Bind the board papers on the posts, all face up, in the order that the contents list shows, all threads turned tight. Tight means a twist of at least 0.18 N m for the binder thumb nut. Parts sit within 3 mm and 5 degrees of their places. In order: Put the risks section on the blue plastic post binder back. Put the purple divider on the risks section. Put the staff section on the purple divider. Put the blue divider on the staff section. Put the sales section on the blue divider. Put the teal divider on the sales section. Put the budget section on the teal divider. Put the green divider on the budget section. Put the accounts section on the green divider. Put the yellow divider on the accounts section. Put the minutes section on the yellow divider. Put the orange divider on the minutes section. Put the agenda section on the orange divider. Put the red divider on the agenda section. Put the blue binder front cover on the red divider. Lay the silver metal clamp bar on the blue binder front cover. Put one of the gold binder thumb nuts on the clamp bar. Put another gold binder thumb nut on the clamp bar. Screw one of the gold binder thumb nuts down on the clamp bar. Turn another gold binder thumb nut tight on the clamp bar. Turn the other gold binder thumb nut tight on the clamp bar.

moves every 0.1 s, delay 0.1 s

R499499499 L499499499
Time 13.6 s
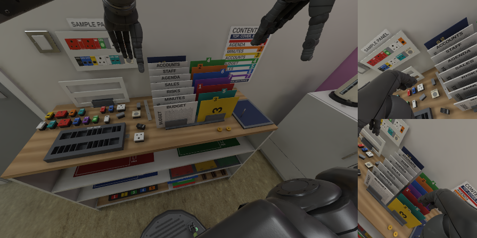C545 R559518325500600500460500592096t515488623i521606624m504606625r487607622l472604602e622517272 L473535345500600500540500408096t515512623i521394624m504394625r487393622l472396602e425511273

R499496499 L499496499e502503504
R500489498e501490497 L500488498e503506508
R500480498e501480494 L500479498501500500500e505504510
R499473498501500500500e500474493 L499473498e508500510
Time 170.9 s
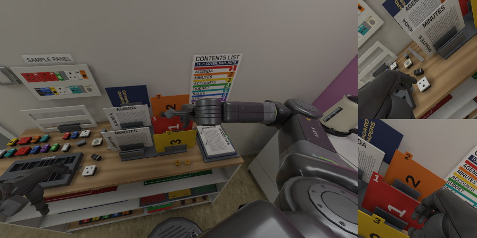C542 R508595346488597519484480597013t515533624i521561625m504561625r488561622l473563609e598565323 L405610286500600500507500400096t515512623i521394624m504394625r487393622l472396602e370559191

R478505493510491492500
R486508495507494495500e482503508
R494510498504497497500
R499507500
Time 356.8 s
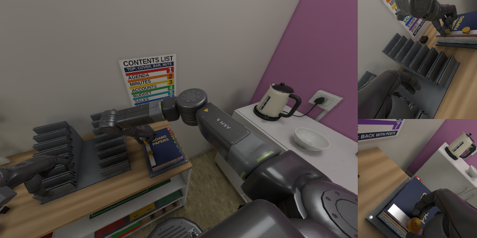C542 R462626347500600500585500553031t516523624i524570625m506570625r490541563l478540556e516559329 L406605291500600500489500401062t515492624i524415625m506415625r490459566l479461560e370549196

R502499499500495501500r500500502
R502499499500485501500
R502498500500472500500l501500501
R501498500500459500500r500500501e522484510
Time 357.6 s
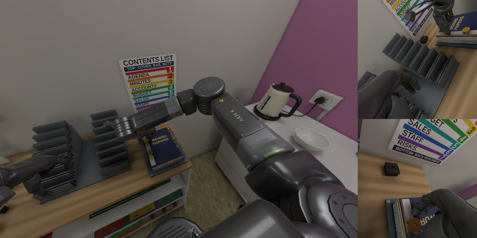C542 R462626347500600500519500598031t515524624i524570625m506570625r490541566l478540559e529552335 L406605291500600500489500401062t515492624i524415625m506415625r490459566l479461560e370549196

R500499499500447501500
R501500499500447500500e541493505
R501498500500447500500
R501499500500448501500e532489501
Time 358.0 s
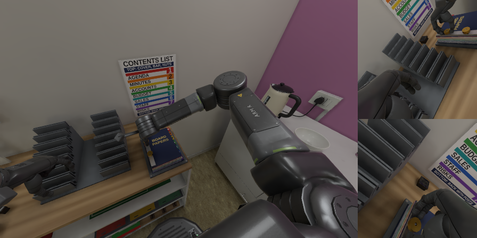C542 R462626347501600500448500585031t515524624i524570625m506570625r490541566l478540559e545548337 L405605291500600500489500401062t515492624i524415625m506415625r490459566l479461560e370548196

R501499500500453501500e519484498
R501499500500464501500
R500499501499471501500
R500499501499475500500
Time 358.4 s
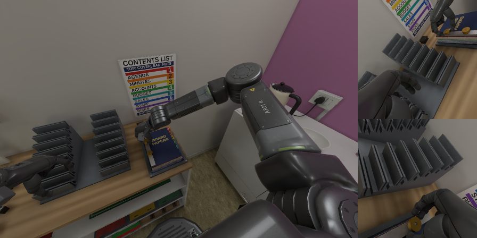C542 R462626347500600500409500541031t515524624i524570625m506570625r490541566l478540559e554543337 L405605291500600500489500401062t515492624i524415625m506415625r490459566l479461560e370549196

R500498501500475500500e502506501
R501499500501474501500e512525503
R502500499500473501500e514542504
R502500500500472500500e511547502
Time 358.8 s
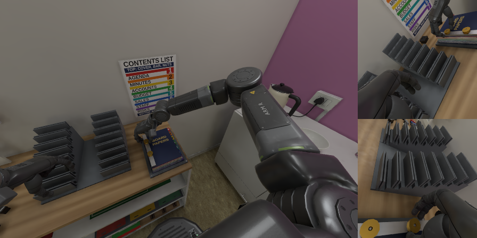C542 R461627347500600500400500508031t515524624i524570625m506570625r490541566l478540559e556546337 L405606291500600500489500401062t515492624i524415625m506415625r490459566l479461560e370549196

R502499499500471500500
R501497499500470501500
R501499499500473501500
R500499499500483500500
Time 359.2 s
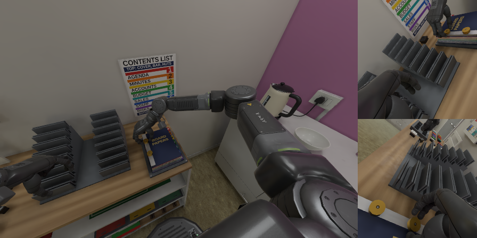C542 R461626347500600499405500468031t515524624i524570625m506570625r490541566l478540559e557560338 L405605291500600500489500401062t515492624i524415625m506415625r490459566l479461560e370549195

R501499499501494500500
hold
hold
R502499500
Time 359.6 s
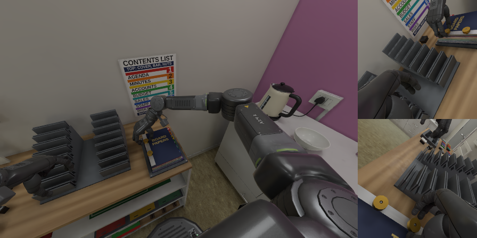C542 R461626346500600500409500459031t515524624i524570625m506570625r490541566l478540559e555563338 L405605291500600500489500401062t515492624i524415625m506415625r490459566l479461560e370549196

R502500501t500502500i500497500m500498500
Rt500504500i500495500m500495500
R502499500t500504500i500495500
Rt500504500i500495500m500495500
Rt500504500i500495500m500495500
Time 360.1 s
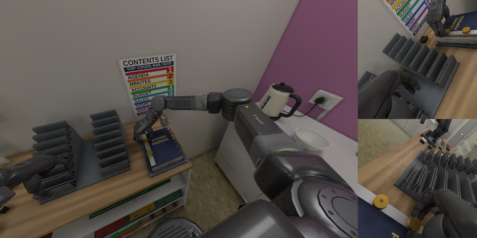C542 R462626347500600500409500459024t515527624i524565625m506566625r490541566l478540559e555563337 L405605291500600500489500401062t515492624i524415625m506415625r490459566l479461560e370549196

Rt500499500i500497500m500495500
Rt500507499i499496499m500497499r500500499
Rt501515496i498493498m500494497r500500497l501500498
Rt502523492i498490496m499492495
Rt502521493r500500497l501501497
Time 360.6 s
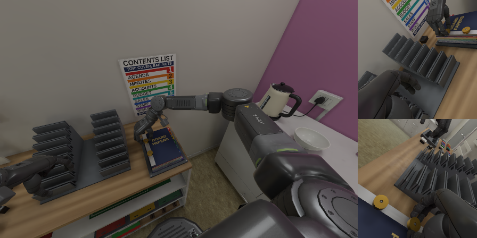C542 R462626347500600500409500459020t515528624i524562626m506563625r490541565l478540559e555563338 L405605291500600500489500401062t515492624i524415625m506415625r490459566l479461560e370549196

R501499500500501500500t502521493i498488496m500489496r500500497
R501498499500505500500l501500498
R501498499500509500500r500500497l500500498
R501499500500516500500
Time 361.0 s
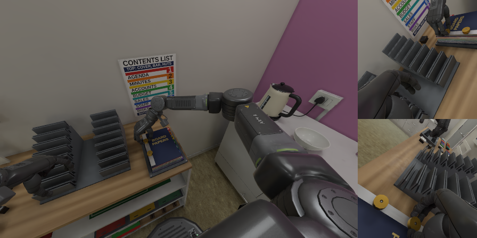C542 R462626347500600500408500462018t515530624i524562625m506563625r490541561l479540555e556562337 L405605291500600500489500401062t515492624i524415625m506415625r490459566l479461560e370549196

R501499500500521500500r500501497l500500498
R501499500500523500500
R501499501500524501500t505521493r500501497l500501498
R501499501500524501500
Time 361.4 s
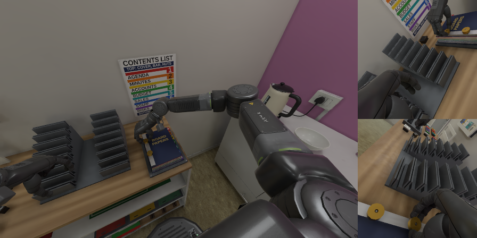C542 R462626347500600500401500486018t512530624i524561625m507563625r490541558l479540553e559558338 L405605291500600500489500401062t515492624i524415625m506415625r490459566l479461560e370549196

R501499501500524500500
R500499501500524500500t507521493r500501499l500501499
R501499501500524500500e494488500
R501499501500518500500
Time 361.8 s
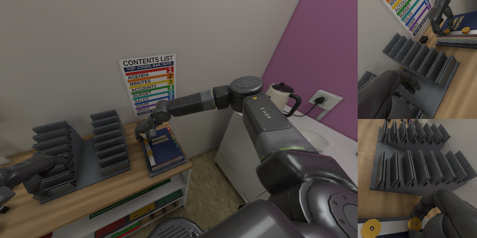C542 R462626347500600500402500519018t512530624i524561625m507563625r490542556l478542551e559552338 L405605291500600500489500401062t515492624i524415625m506415625r490459566l479461560e370549196

R501499500500513500500
R501499500500510500500
R501499501500509500500t508522493r500501500
R501499500500508500500
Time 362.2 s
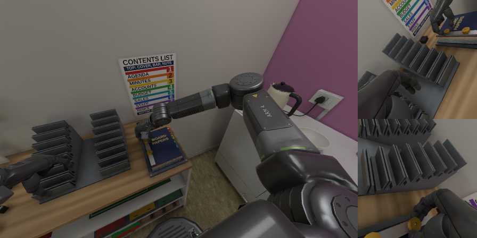C542 R462625347500600500408500538018t513529624i524561625m507563625r490542556l478542551e559550337 L405604291500600500489500401062t515492624i524415625m506415625r490459566l479461560e370549195

R501499500500509500500
R501499500500514500500
R501499501500519500500e493502500
R501499500500518500500
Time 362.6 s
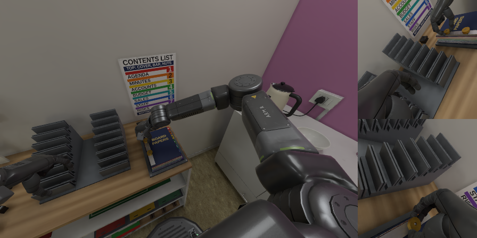C542 R462625347500600500414500551018t514529624i524561625m507563625r490543556l478542551e558551338 L405604291500600500489500401062t515492624i524415625m506415625r490459566l479461560e370549195

R501499500500512500500
R501499500500509500500
R501499500500508500500
R501499500500508500500
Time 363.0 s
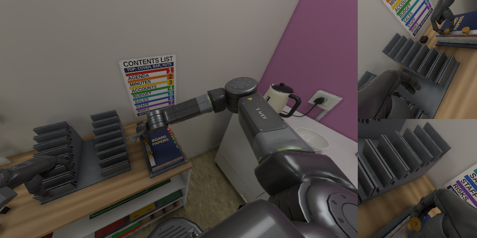C542 R461627347500600500425500566018t514529624i524561625m507563625r490543556l478542551e555553338 L405606291500600500489500401062t515492624i524415625m506415625r490459566l479461560e370549196

R501499500500509500500t508522493m499489495
R501499500500514500500
R501499500500520500500e485501500
R501499500500523500500
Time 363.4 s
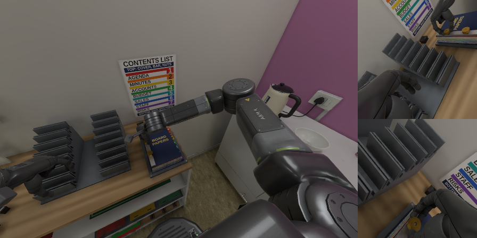C542 R461627347500600500435500576018t515529624i524561625m506562625r490543556l478542551e553555338 L405605291500600500489500401062t515492624i524415625m506415625r490459566l479461560e370549196

R501499500500525500500
R501499501500525500500
R501499500500523500500
R501499500500517500500e486500499
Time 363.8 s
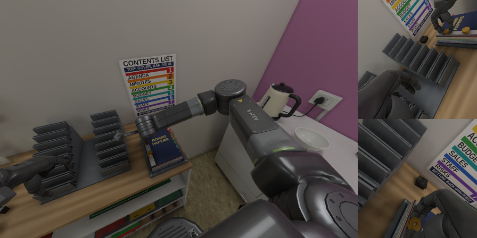C542 R462626347500600500463500593018t515529624i524561625m506562625r490543556l478542551e547556338 L405605291500600500489500401062t515492624i524415625m506415625r490459566l479461560e370549196

R501499500500512500500
R501499500500509500500
R501498500500509500500
R501499500500508500500t509523492
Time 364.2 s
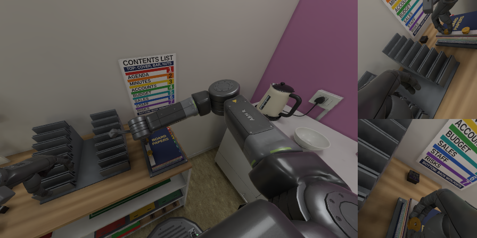C542 R462626347500600500482500598018t515529624i524561625m506562625r490543556l478542551e542556337 L405605291500600500489500401062t515492624i524415625m506415625r490459566l479461560e370549196

R501499500500508500500
R501499500500508500500
R501499500500508500500
R501499500500508500500
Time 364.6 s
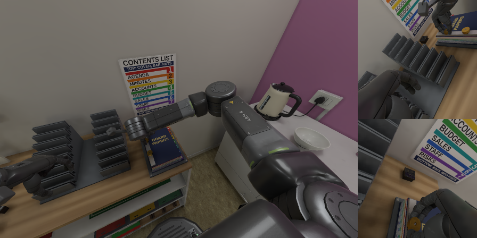C542 R462626347500600500493500600018t516529624i524561625m506562625r490543556l478542551e539557337 L405605291500600500489500401062t515492624i524415625m506415625r490459566l479461560e370549196

R501498500500508500500
R501499500500509500500
R501499500500509500500
R501499500500508500500
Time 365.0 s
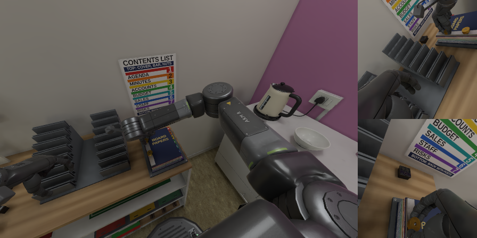C542 R462626347500600500504500600018t516529624i524561625m506562625r490543556l478542551e537557336 L405605291500600500489500401062t515492624i524415625m506415625r490459566l479461560e370549196

R501499500500508500500
R501499500500508500500
R501499500500509500500e492499498
R501499500500508500500
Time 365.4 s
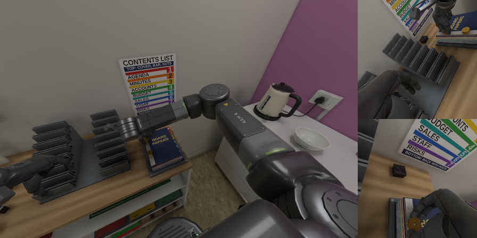C542 R462626347500600500515500599018t516529624i524561625m506562625r490543556l478542551e534559336 L405605291500600500489500401062t515492624i524415625m506415625r490459566l479461560e370549196

R501498500500508500500
R501499500500508500500
R501499500500508500500
R501499500500509500500
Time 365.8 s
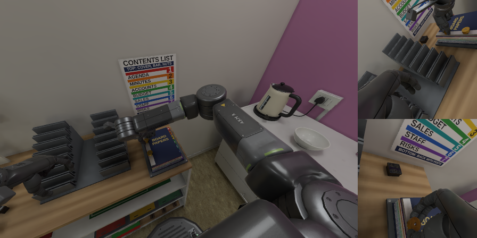C542 R462626347500600500525500597018t516529624i524561625m506562625r490543556l478542551e532559335 L405605291500600500489500401062t515492624i524415625m506415625r490459566l479461560e370549196

R501499500500509500500
R501499500500508500500
R501499500500509500500
R501499500500514500500t507523492m499490496
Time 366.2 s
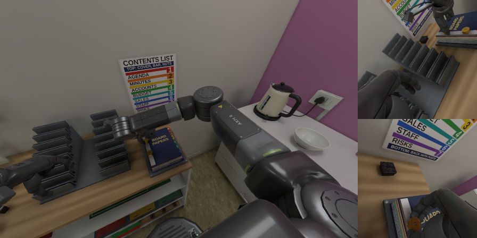C542 R462626347500600500536500593018t516529624i524561625m506562625r490543556l478542551e529560335 L405605291500600500489500401062t515492624i524415625m506415625r490459566l479461560e370549196

R502499500500520500500
R502499500500524500500e484504494
R502499500500525500500
R502499500500524500500e482497493
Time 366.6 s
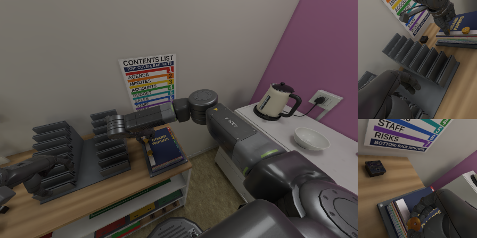C542 R462626347500600499558501582017t516529624i524561625m505561625r490543556l478542551e525562333 L406605291500600500489500401062t515492624i524415625m506415625r490459566l479461560e370549196

R502499500500523500500e483495493
R502498500501520500500e483493493
R502499500500516500500e488494495
R502499500500510500500
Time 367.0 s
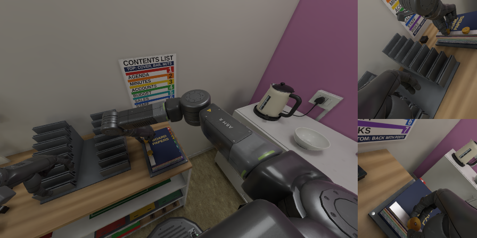C542 R462626347500600500580500560017t516529624i524561625m505561625r490543556l478542551e518561330 L406605291500600500489500401062t515492624i524415625m506415625r490459566l479461560e370549196

hold
hold
hold
Rt504517495i498492498m500494498
Rt502506499i499497499m500498499
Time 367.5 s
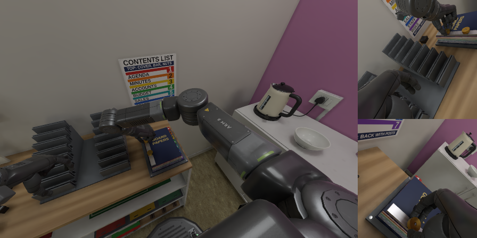C542 R462626347500600500585500553018t515529624i524562626m505561625r490543556l478542551e517559330 L406604291500600500489500401062t515492624i524415625m506415625r490459566l479461560e370549196

R501498500t500499500i500501500m500501500
Ri500501500m500501500
R501499500t501499500i500502500m500502500
Rt501498500i500502500m500502500
Rt501495500i500507500m500506500r500499501l500499501
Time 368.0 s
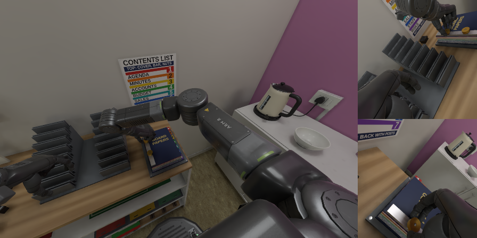C542 R462625347500600500585500553022t515526625i524564626m505563625r490543556l478542551e516559330 L406604291500600500489500401062t515492624i524415625m506415625r490459566l479461560e370549196

Rr500500503l501498504
Rt500499500m501504500r500498506l500499503
Rm501502500r500499503l501498505
Rr500497504l500500503
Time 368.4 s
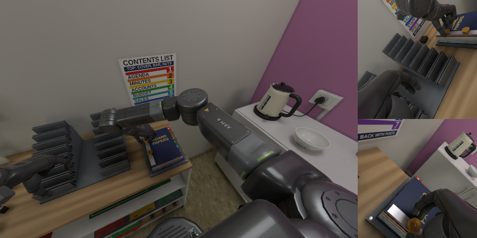C542 R462626347500600500585500553032t516523625i524570626m506569625r490542560l478541554e516559330 L406604291500600500489500401062t515492624i524415625m506415625r490459566l479461560e370549196

Rr500498504l500500503
R502499499500498500500l500500502
R502499499500489500500
R502499500500478500500r500501502l501499502
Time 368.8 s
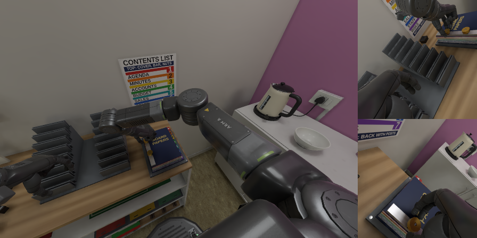C542 R462626347500600500584500555032t516523625i524570626m506570625r490539565l478540558e517559330 L406604291500600500489500401062t515492624i524415625m506415625r490459566l479461560e370549196

R501498500500465501500e520486509
R501499500500454501500
R501499500500448500500e534482512
R501500499500446500500
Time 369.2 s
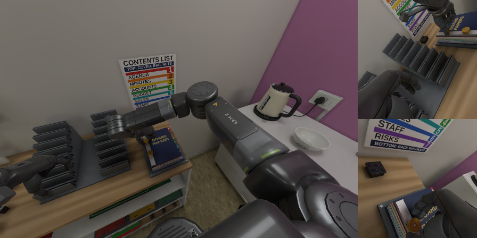C542 R462626348500600500545500589032t516523625i524570626m506570625r490540566l479539560e524555333 L406605291500600500489500401062t515492624i524415625m506415625r490459566l479461560e370549196

R500498499500447500500e541485510
R500498499500447500500
R501499500500448501500e541489505
R501499500500447501500
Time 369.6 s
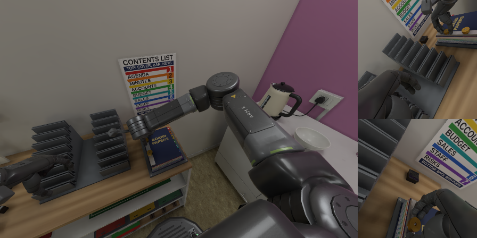C542 R462625347501600500473501596032t516523625i524570626m506570625r490540566l479539560e540549337 L406604291500600500489500401062t515492624i524415625m506415625r490459566l479461560e370549196

R501499499500448501500
R501501499500450500500e526491500 Le500501499
R501499500500459501500t499500500e512482498 Le500501498
R501499501500468501500
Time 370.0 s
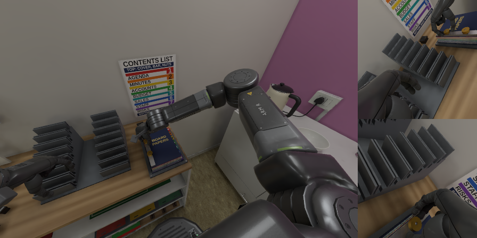C542 R461627347501600500417501555031t516524625i524570626m506570625r490540566l479539560e553547337 L405605291500600500489500401062t515492624i524415625m506415625r490459566l479461560e369549196

R501498501499474501500
R500498501500475500500
R500498501500475500500e506514502
R501499500500473500500e513535504
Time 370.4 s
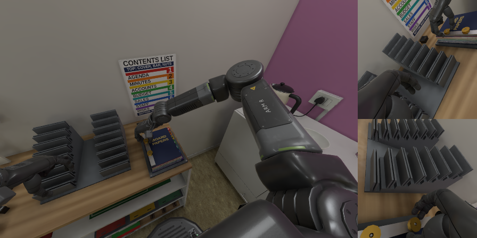C542 R461626347501600500402500521032t515524625i524570626m506570625r490540566l479539560e554541337 L405605291500600500489500401062t515492624i524415625m506415625r490459566l479461560e370548196

R502500500500472501500e513548504
R502499500500472501500e508546501
R501499499500471501500e499541499
R501499499500470500500
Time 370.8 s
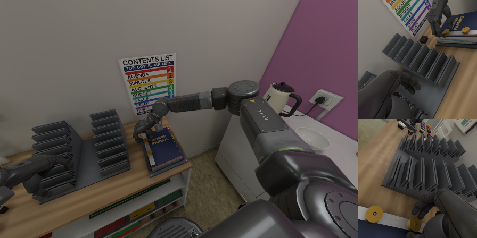C542 R461626347500600500401500483032t515524625i524570626m506570625r490540566l479539560e558556338 L405605291500600500489500401062t515492624i524415625m506415625r490459566l479461560e370549195

R501500498500478500500
hold
R502499500501497500500
hold
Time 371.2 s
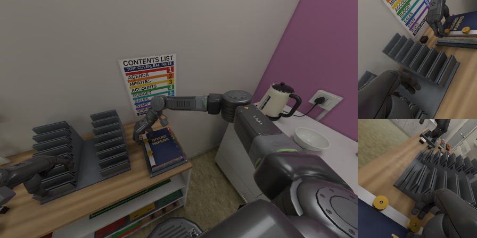C542 R461626347500600500408500460032t515524625i524570626m506570625r490540566l479539560e555564337 L405605291500600500489500401062t515492624i524415625m506415625r490459566l479461560e370548196

hold
hold
Rt500503500i500496500m500498500
Rt500506500i500494500m500495500
Ri500494500
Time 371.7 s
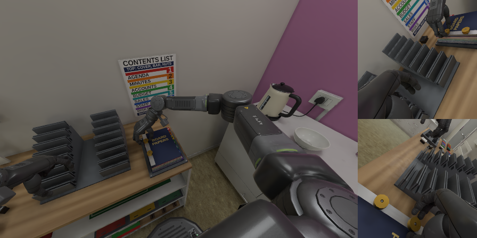C542 R462626347500600500409500459030t515524625i524570626m506569625r490540566l479539560e555564337 L405605291500600500489500401062t515492624i524415625m506415625r490459566l479461560e370548196

Rt500505500i500494500m500495500
Rt500500499i500494500m500495500
Ri499498499m500495500
Rt500506499i499496499m500499500
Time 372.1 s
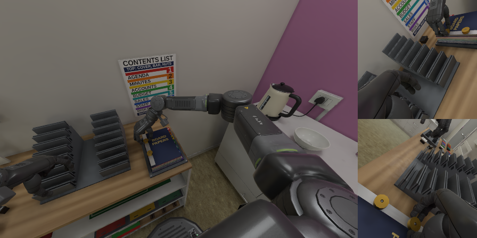C542 R462626347500600500409500459021t515527625i525563626m506563625r490540566l479539560e555564337 L405605291500600500489500401062t515492624i524415625m506415625r490459566l479461560e370548196

Rt501515497i499493498m500497498r500500498l500500498
Rt502523494i498489497m500493497r500500497
Rt503524492i498488496m500491496l501500497
Ri498487496m500490496r500500497
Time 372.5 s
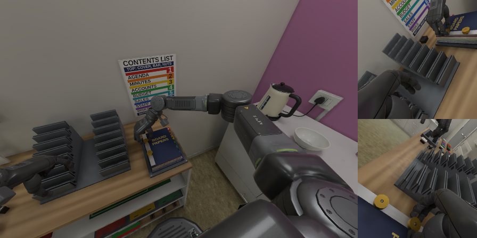C542 R462626347500600500409500459018t514529624i524563626m506563625r490540565l479539558e555564337 L405605291500600500489500401062t515492624i524415625m506415625r490459566l479461560e370548196

Rr500500497l501501497
R501499499500501500500t503522493r500500497
R501499499500505500500r500500497l500500498
R501499499500510500500r500500497l500500498
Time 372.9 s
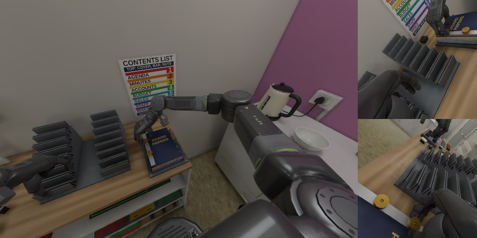C542 R462626347500600500409500459017t515530624i525562626m507562625r491540561l479540555e555564337 L405605291500600500489500401062t515492624i524415625m506415625r490459566l479461560e370548196

R501499499500516501500
R501499500500521501500r499501498l500501498
R500499500500523500500e509483500
R500499500500524500500t508523493
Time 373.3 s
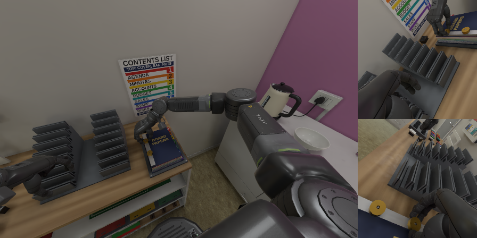C542 R462626347500600500402500479017t512530624i525561626m507562625r490540558l479540553e558562337 L405605291500600500489500401062t515492624i524415625m506415625r490459566l479461560e370548196

R500499500500524500500i497489496m499490495r500501499l500501499
R501499500500523500500
R501499501500518500500t511523492r500501499
R500499501500513501500e499490500
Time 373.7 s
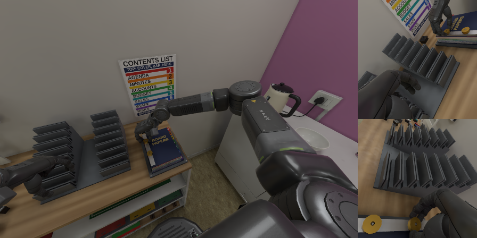C542 R461626347500600500401500510017t510530624i525561626m507563625r490541557l478541551e560555338 L405605291500600500489500401062t515492624i524415625m506415625r490459566l479461560e370548196

R500499500500510501500
R500498500500509500500t511523492r500502499
R500499500500508500500
R501499500500509500500
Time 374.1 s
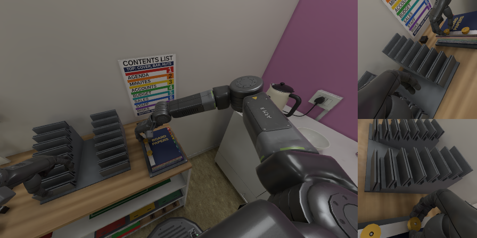C542 R461626347500600500403500525017t512530624i525561626m507562625r490542556l478542551e559552338 L405605291500600500489500401062t515492624i524415625m506415625r490459566l479461560e370548196

R501499500500514500500
R501499500500519500500t512523492i497488496m499490496
R500499500500518500500
R500498500500513500500
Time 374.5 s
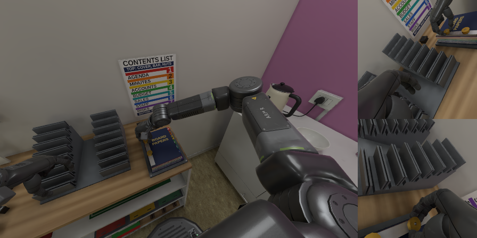C542 R462626347500600500409500542017t513530624i525561626m507562625r490543556l478542551e559553338 L405605291500600500489500401062t515492624i524415625m506415625r490459566l479461560e370548196

R500499500500509500500
R500499500500508500500
R500499500500509500500e495499500
R500499500500510500500
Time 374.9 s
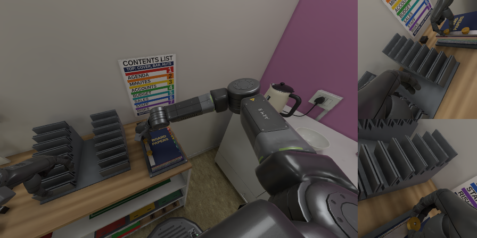C542 R461626347500600500416500555017t514529624i525562626m506562625r490543556l478542551e558554338 L405605291500600500489500401062t515492624i524415625m506415625r490459566l479461560e370548196

R500499500500514500500
R500499500499520500500
R501499500500524500500
R501499500500524500500
